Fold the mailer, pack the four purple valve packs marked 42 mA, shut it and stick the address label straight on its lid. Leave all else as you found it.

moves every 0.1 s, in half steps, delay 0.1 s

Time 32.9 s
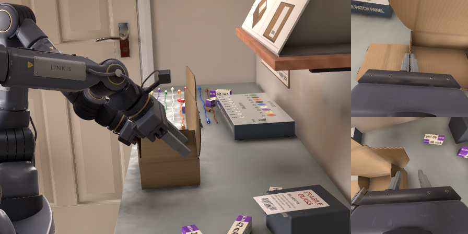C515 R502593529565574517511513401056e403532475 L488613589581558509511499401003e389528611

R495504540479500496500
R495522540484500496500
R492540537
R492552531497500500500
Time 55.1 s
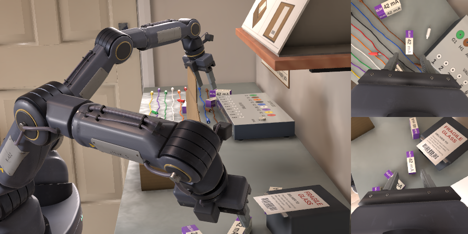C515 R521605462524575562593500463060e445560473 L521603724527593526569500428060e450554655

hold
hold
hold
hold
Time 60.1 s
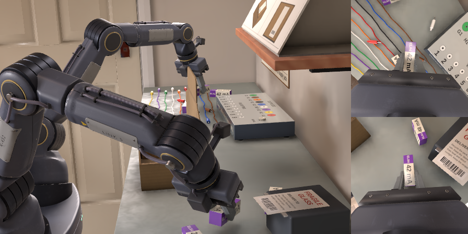C515 R517609484529581550582505443025e428540487 L509601712526592528573500432025e434538641

R445470567489540517500 L412440419e371444479
R448472564489538517500 L414444416499504501500e349460522
R448472564488540516500 L432460406499512504500e359486559
R445470567488540516500 L452478391496522507500
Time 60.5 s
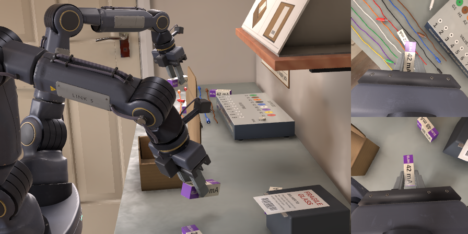C515 R506604498531589534562508422025e411532493 L492590694527593526571500430025e404529644

R444468565489540517500 L467492375496532510500
R444468565489540517500 L474498365496538510500
R442470567488542519500 L477500362496540510500
R442470567488542519500 L475502366496538510500
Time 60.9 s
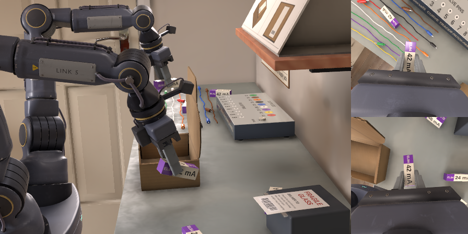C515 R494597512528595517535506407025e400532493 L486589667526595518552501415025e392533656

R444470568489540517500 L477502362495540511500
R448474566491536516500 L477502359495540511500
R462482560495526511500 L477502362496540510500
R479488554497516506500 L475502366496538510500
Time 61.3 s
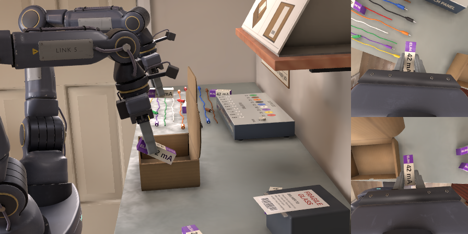C515 R482591528519598501506500400025e400532494 L481590635522597507522502402025e393533654

R490494540 L479502389495532509500
R495498528 L485502417496524507500
R496500516 L490500455497514503500
L495498482499506501500
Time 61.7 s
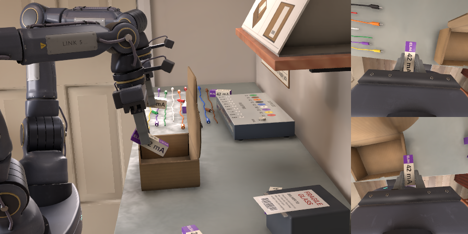C515 R480591534518598500504500400025e402531494 L478591617518598501505501400025e396530649

R499498501
hold
hold
hold
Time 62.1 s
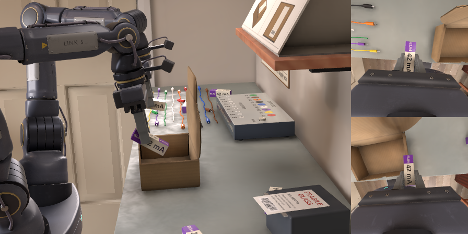C515 R481591534518598501504500400025e402531494 L478591616517599501503500400025e397530648

R498498496 L501500473500498494500
R498498493 L504500440501496490500
R498500493 L506502404501496484500e511486450
L510504377501494482500
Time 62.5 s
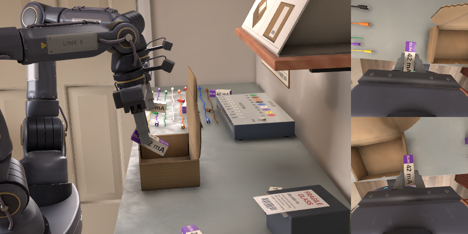C515 R481591533518598501504500400025e402531494 L479591601525597502506500400025e398529643

L512504368501494479500
L518510376499494480500
R499498501 L534528411500496486500
L550550453500496492500
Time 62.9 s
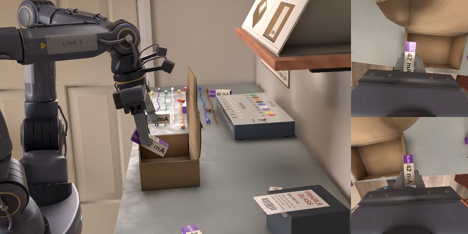C515 R481591533518598501504500400025e402531494 L484595580536593504510501400025e402527624

L543572483
L525586497
L507578504
L502564504
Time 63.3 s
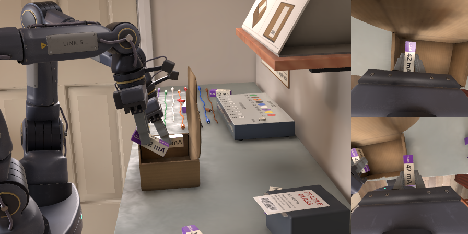C515 R481591533518598501504500400025e402531494 L491611578537593504511500401025e408528615

L500544503
L499526501500500500507
L496512502
hold
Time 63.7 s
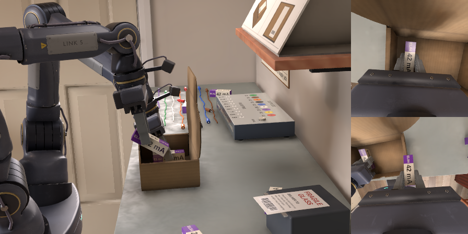C515 R481591533518598501504500400025e402531494 L491618578537593505511500401025e410528612

L499498501
hold
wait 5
L499496501
L499476501
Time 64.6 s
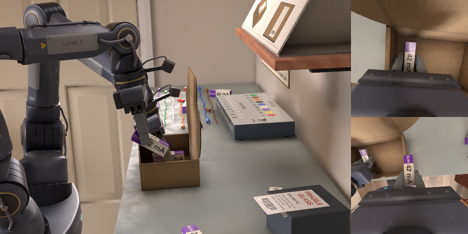C515 R481591533518598501504500400025e402531494 L491618578537593504511500401032e410528613

R497498503500500497500 L496450502
R500500514501498484500 L489416500
R504500531501496467500 L476398505499502501528
R507502545502494449500 L457402528499506513500
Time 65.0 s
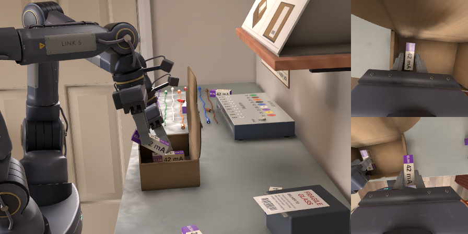C515 R481591535525597501504500400025e398532493 L489605578537593504511500401032e405527620

R513504553503492439500 L442428552499508524500
R531520549503492448500 L441456562499508527500
R548542537503494465500 L449476559498508526500
R544570520502496483500 L471492536500506517500
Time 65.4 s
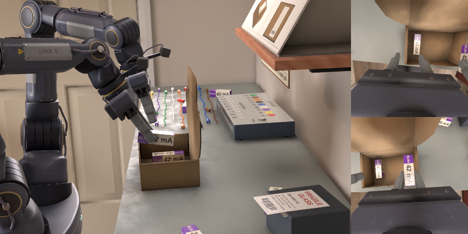C515 R486594545559581505509499400025e395532491 L478591588523597501505500400060e401527634

R528588508 L489498514
R511586500
R501570499
R497548500
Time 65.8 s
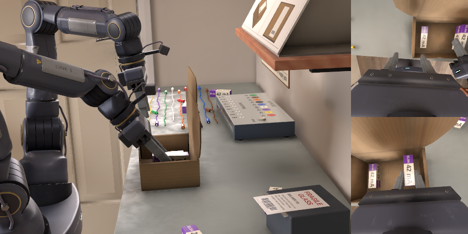C515 R491611547562578507511500401025e404531495 L476591591518598501503500400060e401527635

R497528500500500500507
R499512499
hold
hold
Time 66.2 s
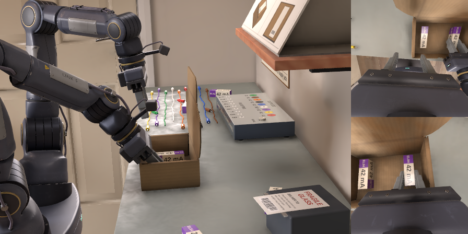C515 R491617547562578507511500401026e406531496 L476591591518598501503500400060e401527635

hold
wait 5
R499496501
R499482501
R497460500
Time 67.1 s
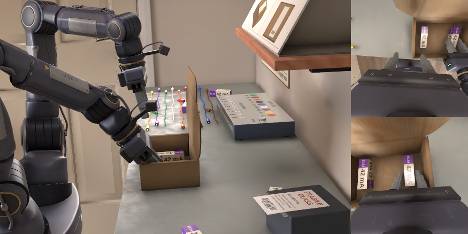C515 R491616547562578507511500401032e406531496 L476591591518598501503500400060e401527635

R493426499
R484400496500502500528 L497498500
R476404488499504513500
R468424475498504528500
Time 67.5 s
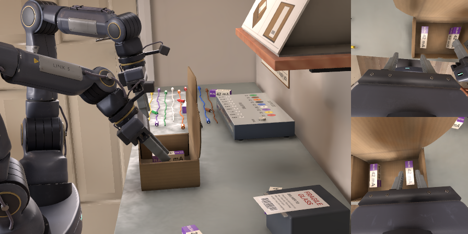C515 R489600546562578506510500400032e396532492 L476591591518598501503500400060e401527635

R465458461497506547500
R465476450497508561500
R471488455497508558500
R478494468497506541500
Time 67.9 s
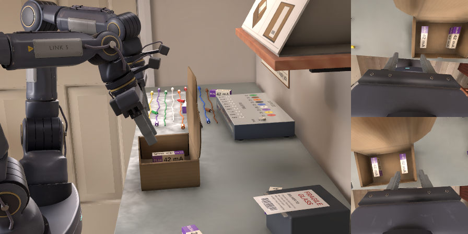C515 R483591537531595502505501400060e400531494 L476591591518598501503500400060e401527635

R487498482496504521500
hold
R497500500500500500500
hold
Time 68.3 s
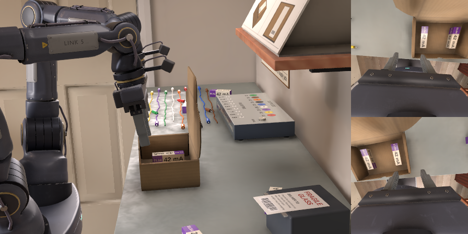C515 R480591534517598500503500400060e403531494 L476591591518598501503500400060e401527635

R500498500
R500498500 B500504500
B500512500
B500521500
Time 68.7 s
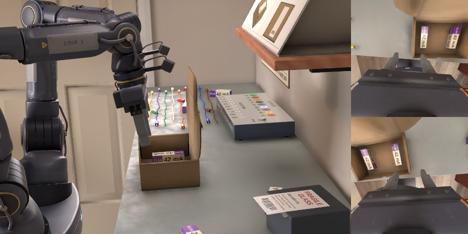C515 R481591535518598501503500400060e403531496 L476591592518598501503501400060e401527637

B499530500
B499538500
B499545500
B499552500
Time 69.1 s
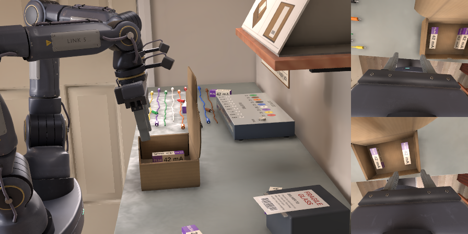C515 R480591549518598501503500400060e402531512 L475591605518598501503501400060e400527652

B499556500
B499562500
B499565500
B498569500
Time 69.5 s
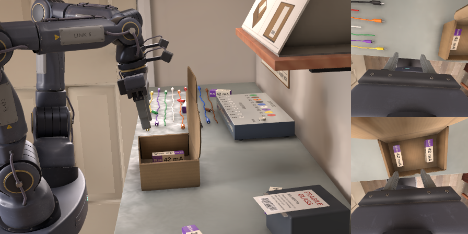C515 R478591573518598501503500400060e400531537 L474591630518598501503501400060e399527678

B498572500
B499572501
B499570501
B499571500
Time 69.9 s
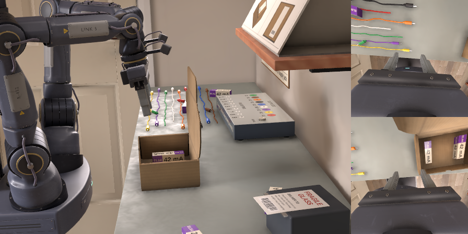C515 R477591604518598501504500400060e399531568 L472591661518598501503500400060e397527708

B499568500
B499563500
B498558500
L497498497500500500500 B498554500
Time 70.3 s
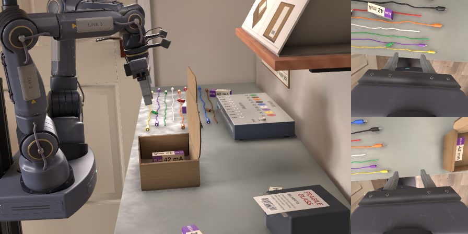C515 R475591632518598501503500400060e397531596 L471591689518598501503500400060e396527736

B499548500
B500540500
L500500497 B500533500
B499524500
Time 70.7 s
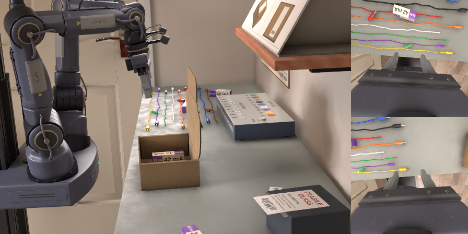C515 R474590652518598500503500400060e396531613 L469591709518598501503500400060e395527754

B499517500
B500508500
hold
hold
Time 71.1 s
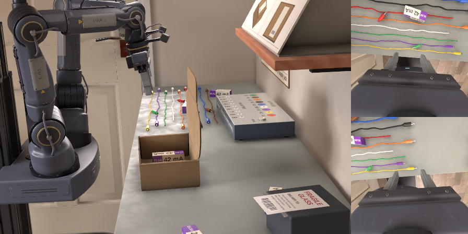C515 R474590658518598500503500400060e396531618 L469591715518598501503500400060e394527758

hold
hold
R506502517500488500500 L516502515500504500500
R516506535500474500500 L539506532500506500500
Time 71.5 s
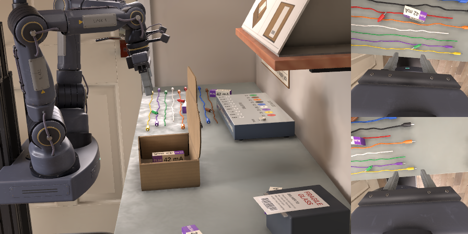C515 R474591658518598501504500400060e397531618 L469591715518598501503500400060e395527758

R531512557501456499500 L569512552499510499500
R540516574501442499500 L591516567500516497500
R543518582501438499500 L598516574500516497500
R543518585501434499500 L600518575500516497500
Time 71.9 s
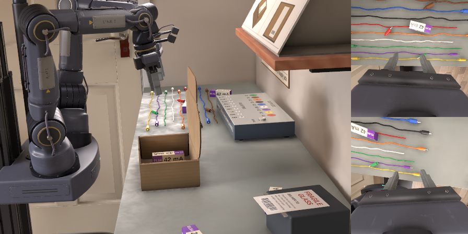C515 R481594671517598507538500408060e409531623 L485594727518598499494500400060e403528754

R543516582501436499500 L597516575500518497500
R542516578501438499500 L597516575500518497500
R542518584501434499500 L601516577500516497500
R542518581501436499500 L597516572500516497500
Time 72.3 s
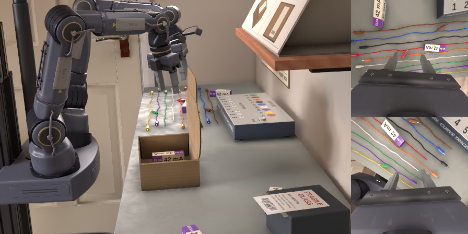C515 R490597688512598515576501435060e426535631 L506598743519598496482500402060e420532751

R542516581503436497500 L598516574500518497500
R539516575503438497500 L595516571500516497500
R530512561501450499500 L575514557500512497500
R521508542501466499500 L549508538500508497500
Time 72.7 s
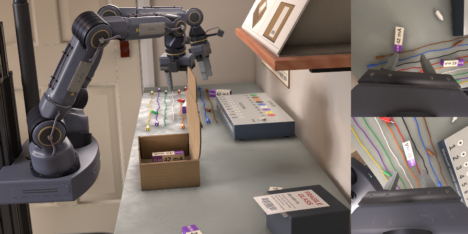C515 R499601705504598520597500476060e441542640 L527601759519598494470500404060e439543754

R508502521501482499500 L525500518
R502500507 L509498505501502499500
hold
R500500500500500500500 L500498500
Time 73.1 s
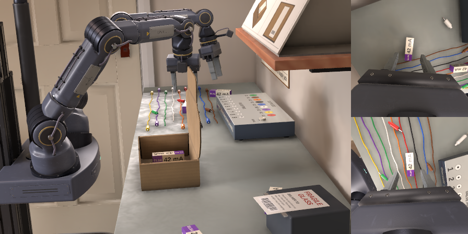C515 R501602710502598520599500487060e443544643 L532602762520598493467500405060e442546755

hold
hold
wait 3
R497498497 L497498497
hold
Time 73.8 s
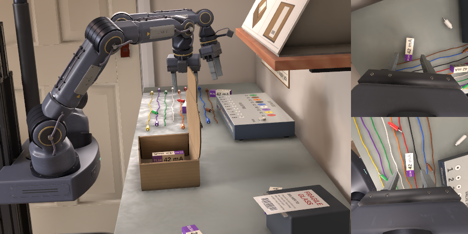C515 R501602709502598520599500487060e444544643 L532602762520598493467500405060e443546755

hold
hold
R500520508500502500497 L501520499500502500497
R502542516500502500496 L506544497500502500496
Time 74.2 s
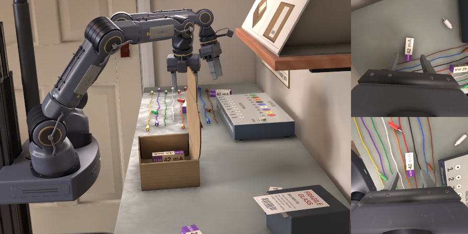C515 R501604710503598520599500487060e444544643 L532603762520598493467500406060e443546755

R503560520500502500500 L510564496
R503562517501502499497 L510566496e520516491
R502552513 L508554497
R500534506500502500497 L506532497500502500497
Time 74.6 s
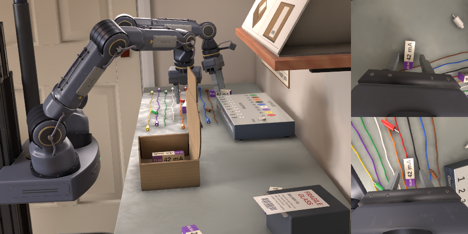C515 R502616714503598521599500486054e447547645 L535617761519598493467500406056e446549754

R497516503 L501514499
R499504501500500500497 L499502499500500500497
hold
R499498499500500500497 L499498499500500500497
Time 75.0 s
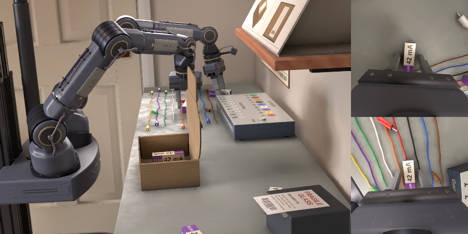C515 R502618714503598520599500485048e448547646 L535619761519598493466500406050e447550754

hold
R497498500500500500497 L499498499500500500497
hold
R497498500501500499497 L497498500501500499497
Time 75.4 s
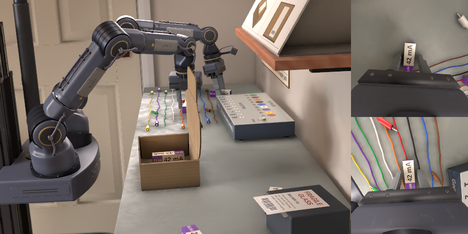C515 R502618714503598520599500485042e448547646 L535619761519598493466500406044e447550754

hold
R499498499500500500497 L499498499500500500497
L499498499
R499498499500500500497 L499498499500500500497
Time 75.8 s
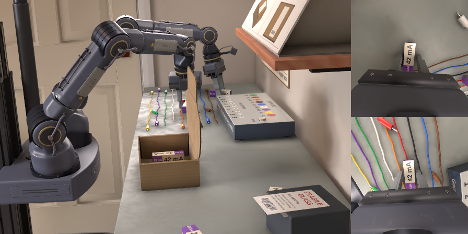C515 R502618714503598521599500485036e448547646 L535619761519598493466500406038e447550754

hold
R499498499500500500497 L497498500500500500497
hold
R497500500500500500497 L499498499500500500497
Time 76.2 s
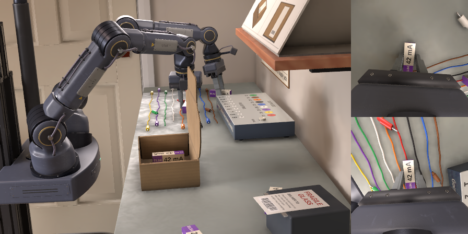C515 R502618714503598521599500485030e448547646 L535619761519598493466500406032e447550754

R497500500 L499498499
R499498499500500500497 L499498499500500500497
hold
L499498499499500499497
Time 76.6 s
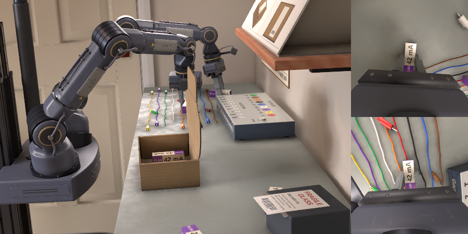C515 R502618714503598521599500485025e448547646 L535619761519598493466500406026e447550754

hold
hold
hold
R496488496499504499500 L493488499
R491474486499510499500 L483476495500498500500
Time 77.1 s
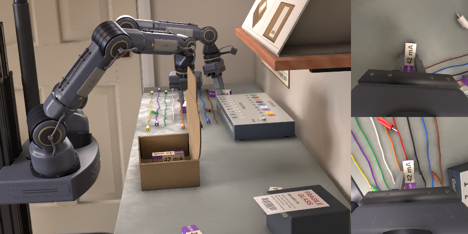C515 R502618714503598520599500484025e447547645 L535618761519598492466500406025e446549754

R478462460500528500500 L453462486501492501500
R464456430500548500500 L423454477501486501500
R455454411500562500500 L400450469501482501500
R451454406499568501500 L392454466501482501500
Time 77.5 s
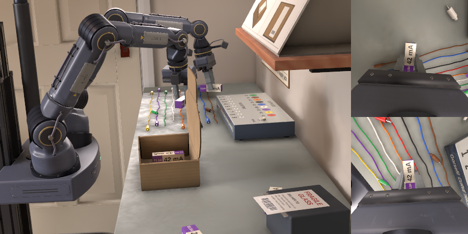C515 R496609701509598518589500455025e435538637 L521609757519598495474500403025e432539753

R452456405499570501500 L389456463500482503500
R452460408499566501500 L393458467500482503500
R451458404497568503500 L389456466500480503500
R451458404497568503500 L390456465500480503500
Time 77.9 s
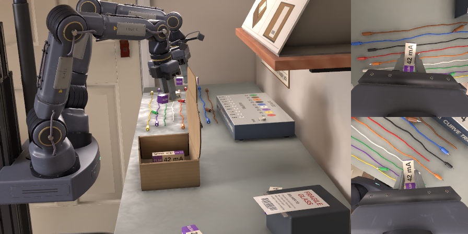C515 R486600681515598511556501417025e416532627 L498601749519598498488500401025e409530757

R449456402499570501500 L387454465500480503500
R450458408499566501500 L393458467500482503500
R460466426497554503500 L414466474500486503500
R472476446499540501500 L437474482500490503500
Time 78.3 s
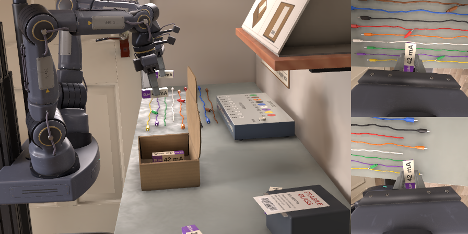C515 R476592662518598503512500401025e399531620 L476592742518598500501500400025e392530769

R485488472499520501500 L467486491501494501500
hold
hold
hold
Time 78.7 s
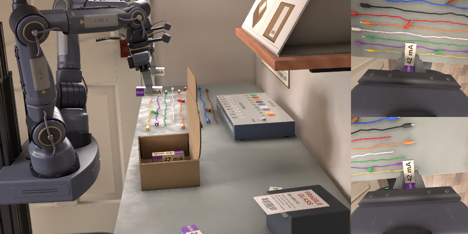C515 R475591658517599501503500400025e397531618 L472591741518598501503500400025e390530772

hold
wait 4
B500498500
B499493500
B498486501
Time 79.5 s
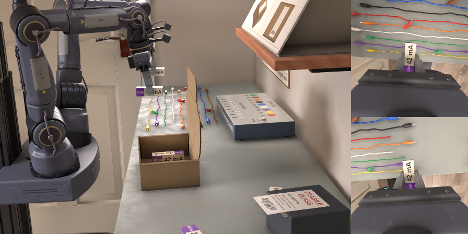C515 R475591658517599500503500400025e397531617 L472591740518598501503500400025e390530770

B497478502
B496471502
B494463502
B493457503
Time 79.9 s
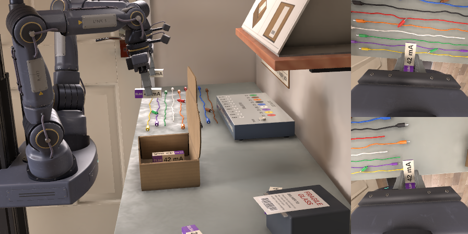C515 R474591648517599500504500400025e396531606 L471591731518598501504500400025e388530759

B493451503
B493446503
B492440504
B491438505
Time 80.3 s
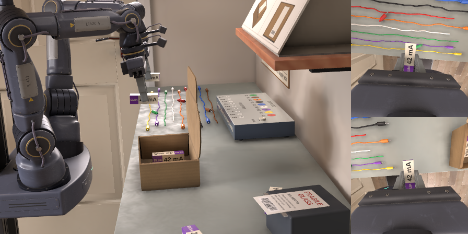C515 R472591627517599501505500400025e395531583 L468591710518598501505500400025e385530736

B490435504
B490431504
B489427505
B489428505
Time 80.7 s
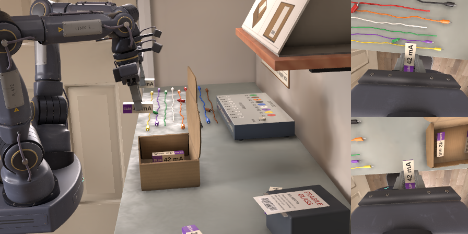C515 R470591599517599501506500400025e393531554 L465591682518598501506500400025e382530706

B490429505
B490429504
B490429504
B490431504
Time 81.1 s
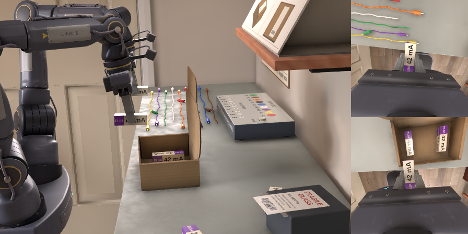C515 R468591570517599501507500400025e392531523 L462591652517598501507500400025e378530676

B491435505
B491438505
B492443504
B492449503
